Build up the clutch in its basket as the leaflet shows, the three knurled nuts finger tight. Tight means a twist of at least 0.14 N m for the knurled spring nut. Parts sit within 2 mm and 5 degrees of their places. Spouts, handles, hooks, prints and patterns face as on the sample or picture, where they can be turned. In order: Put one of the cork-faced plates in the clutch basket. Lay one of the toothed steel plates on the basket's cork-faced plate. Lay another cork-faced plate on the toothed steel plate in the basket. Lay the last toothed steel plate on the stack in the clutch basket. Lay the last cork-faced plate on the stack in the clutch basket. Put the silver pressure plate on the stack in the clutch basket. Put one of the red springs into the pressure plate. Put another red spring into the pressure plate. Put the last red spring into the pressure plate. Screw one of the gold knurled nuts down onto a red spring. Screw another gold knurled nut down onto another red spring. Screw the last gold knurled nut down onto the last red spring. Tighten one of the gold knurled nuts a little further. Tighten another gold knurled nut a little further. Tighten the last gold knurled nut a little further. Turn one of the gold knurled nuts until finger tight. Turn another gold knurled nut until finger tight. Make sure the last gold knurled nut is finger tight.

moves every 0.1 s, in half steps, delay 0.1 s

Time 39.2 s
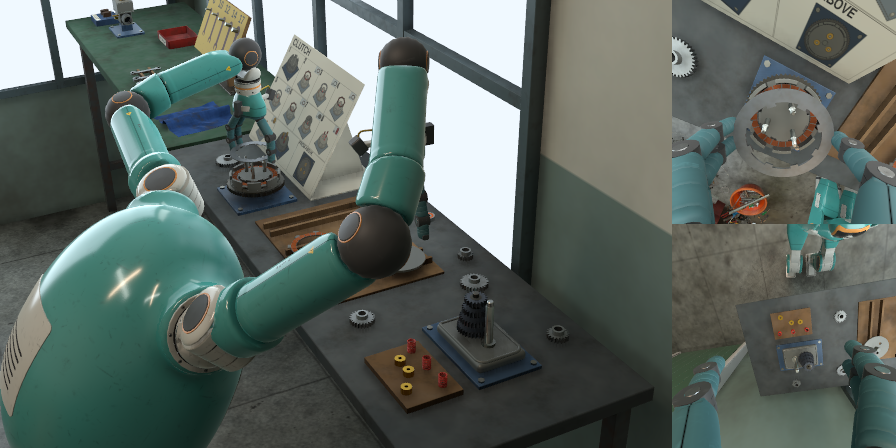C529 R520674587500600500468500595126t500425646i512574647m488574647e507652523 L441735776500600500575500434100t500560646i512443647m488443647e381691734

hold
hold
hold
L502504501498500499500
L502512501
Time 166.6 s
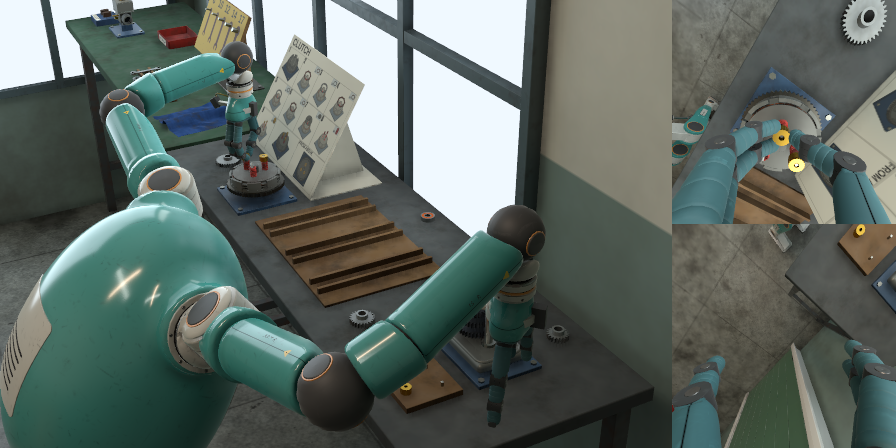C529 R551708522500600501537499593126t500425646i512574647m488574647e493681487 L436737780500600500561500579008t500513645i512488646m488488646e379690733

L500498496500612500500e498502499
L500498496500610500500
L500500496500610500500e499508502
L499500495500612500500
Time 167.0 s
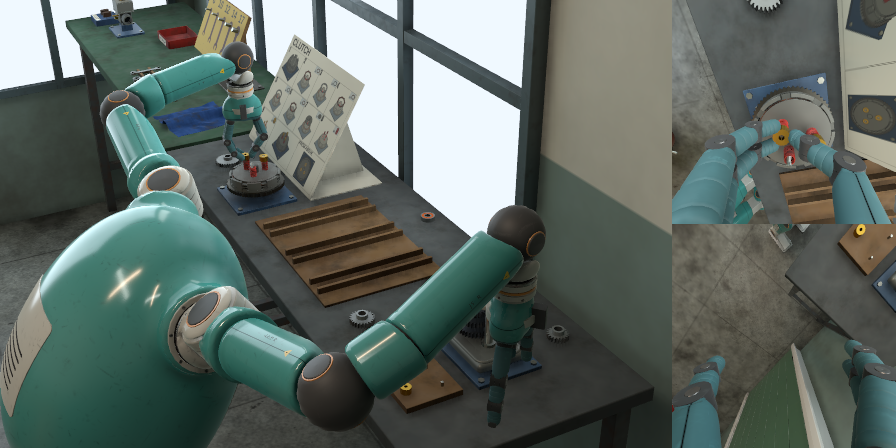C529 R551708522500600501537499593126t500425646i512574647m488574647e493681487 L437737780500600500600500498008t500513645i512488646m488487646e379691734

L499498495500612500500
L498498496500610500500e497504498
L498498496500610500500
L495498497500610500500
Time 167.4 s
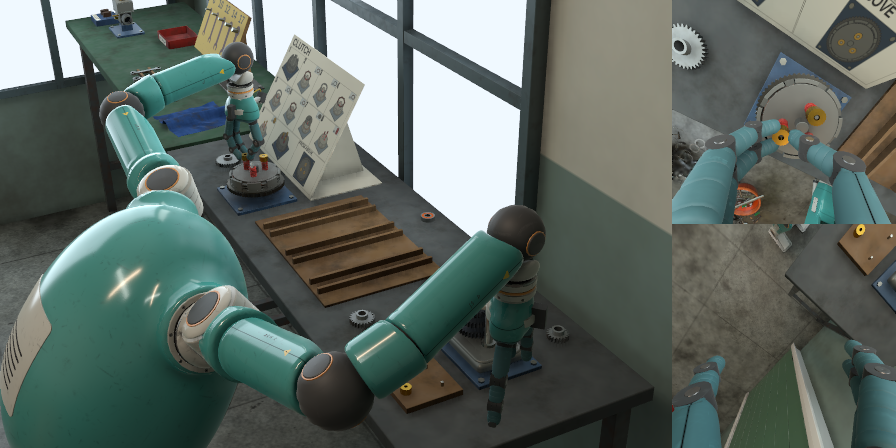C529 R551709522500600501537499593126t500425646i512574647m488574647e493681487 L437737779500600500573500431008t500513645i512488646m488487646e379691733

L495500497500610500500e496506500
L497498498500612500500
L496498500500610500500
L496498500500598500500e498504499
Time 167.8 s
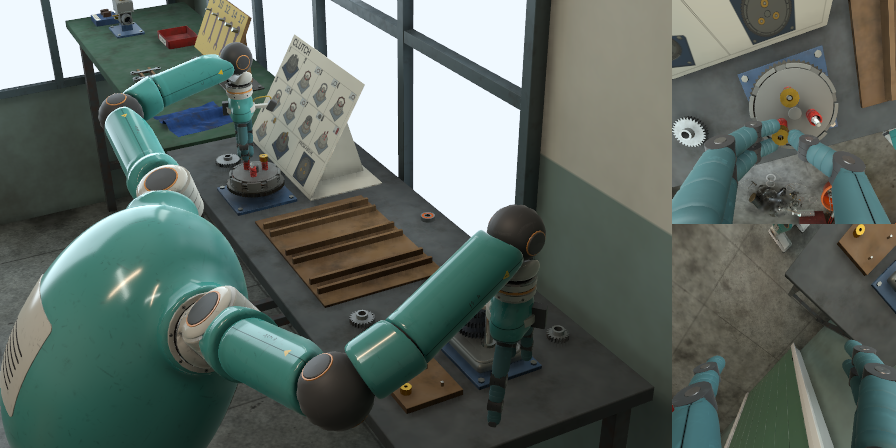C529 R552708522500600501537499593126t500425646i512574647m488574647e493681487 L436737779500600500498500400008t500512645i512488646m488487646e378692733

L497498501500582500500
L497498501500550500500
hold
hold
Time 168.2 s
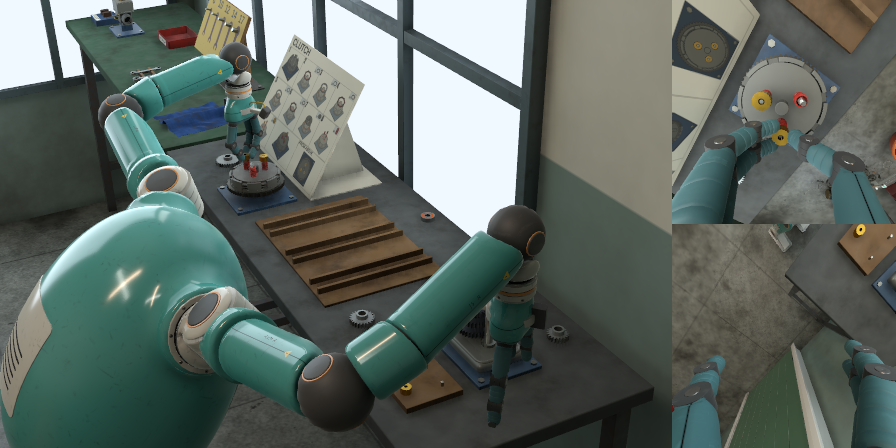C529 R551708522500600501537499593126t500425646i512574647m488574647e494682487 L436737779500600500442500418008t500512645i512487646m488487646e378692733

hold
L500498500500498500500t500494497i500505498m500506497
L501498503500492500500t500499500i500501500m500501500
L501500503500470500500t500501500i500498500m500499500
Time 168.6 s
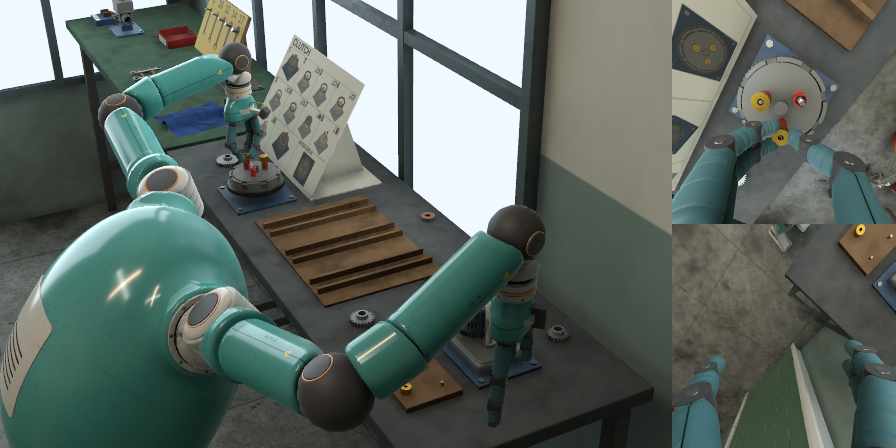C529 R551708522500600501537499593126t500425646i512574647m488574647e494682487 L436737779500600500444500417010t500513645i512487646m488486646e378692733

L500500500500444500500t500502500i500497500m500497500e501506503
L500500500500418500500t500503499i500495500m500496500
L502500501500400500500t500505500i500495500m500495500
L502500501500392500500t500505500i500495500m500497500e501494498
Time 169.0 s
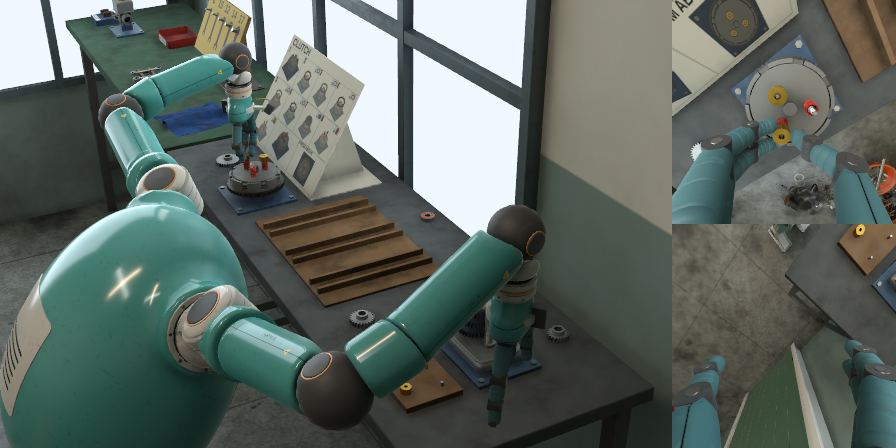C529 R551708522500600501537499593126t500425646i512574647m488574647e493681487 L436737779500600500487500401016t500516645i512484646m488483646e378692733

L503500499500390500500i500498500
L503500499500388500500t500501500e502502501
L502500501500388500500
L500500500500390500500
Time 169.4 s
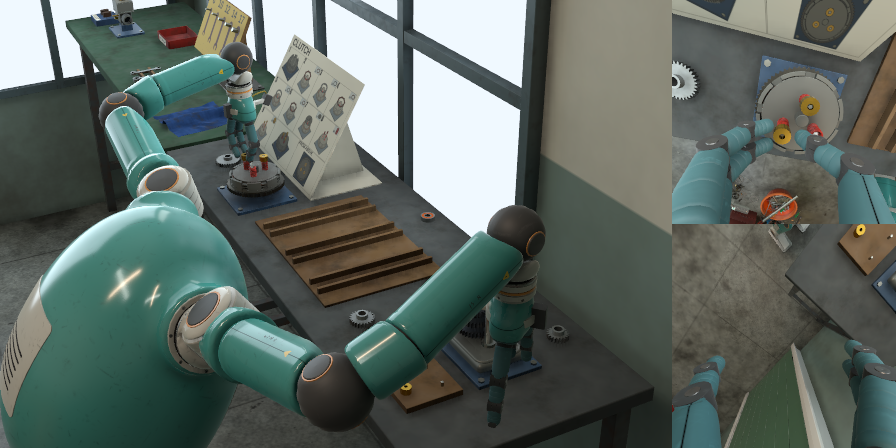C529 R551708522500600501537499593126t500425646i512574647m488574647e494682487 L436737779500600500565500424023t500520645i512481646m488481646e379692733

L500500500500390500500e500498500
L502498501500390500500
L501500503500390500500
L499500502500390500500e500500500
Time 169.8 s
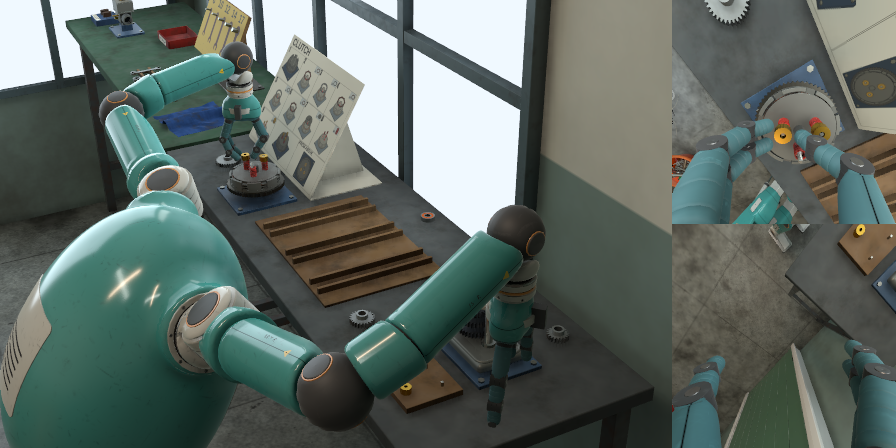C529 R551708522500600501537499593126t500425646i512574647m488574647e493681487 L436737779500600500600500507022t500520645i512481646m488481646e379690733

L499500502500390500500
L499500502500390500500
L500500500500390500500e500500500
L500500500500388500500
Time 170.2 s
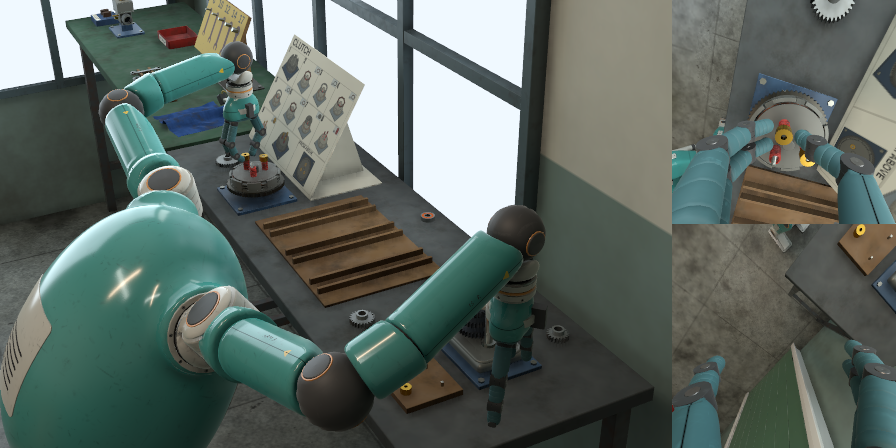C529 R551708522500600501537499593126t500425646i512574647m488574647e493681487 L436737780500600500569500572022t500520645i512481646m488481646e379690733

L499500502500388500500
L499500502500390500500e498500499
L498500499500390500500
L498500499500390500500
